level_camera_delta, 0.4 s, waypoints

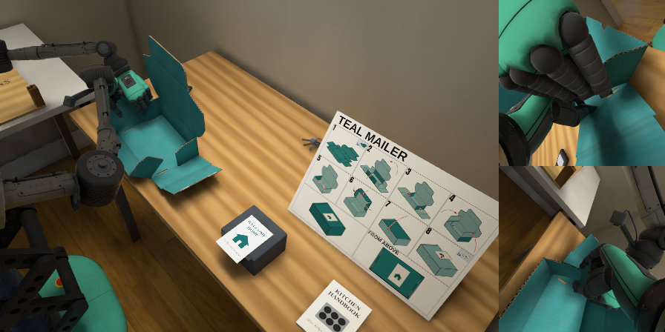R -418 760 960, 22 96 15, -57 0 82, 18, tips 15 24 124, 15 70 125, 7 43 74, -10 40 66, -21 39 62. L -352 803 1006, 21 97 13, -56 1 83, 0, tips 16 -41 123, 17 -52 125, 6 -45 63, -10 -43 55, -22 -42 51. Base. Camera 848, 0 73 69, 100 0 0

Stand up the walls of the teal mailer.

R497460482500500500501t500500500i500500500m500500499r500500500l500500499 L500506502500500501500t504466480i510543469m500500500r500501500l501500501 B500500500
